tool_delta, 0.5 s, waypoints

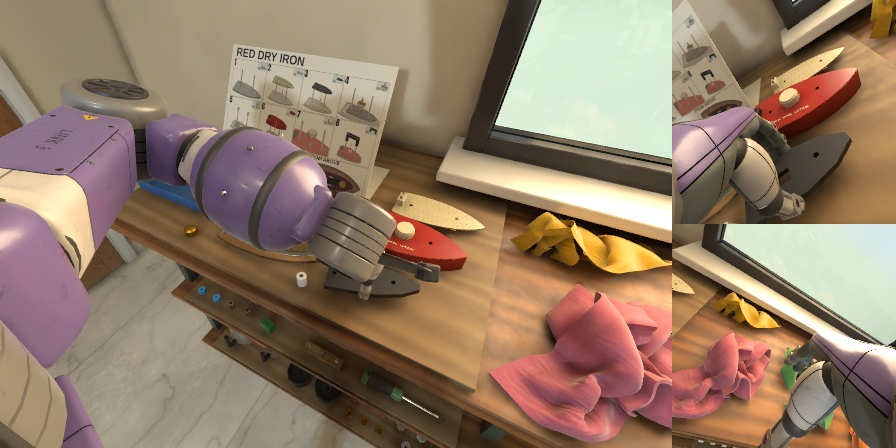R 381 238 49, 0 100 0, 65 0 76, 96, tips 15 -12 123, 21 106 124, 4 106 125, -13 107 122. L 53 406 308, 0 100 1, -23 1 -97, 52, tips 15 -12 124, 24 -79 125, 7 -79 125, -10 -43 56. Base. Head 41 43. Camera 456, 0 68 73, 100 0 0

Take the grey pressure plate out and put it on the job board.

R500500500 L500500508500500500486t503469494i499514497m499516496r500500500 B500500500 E500500
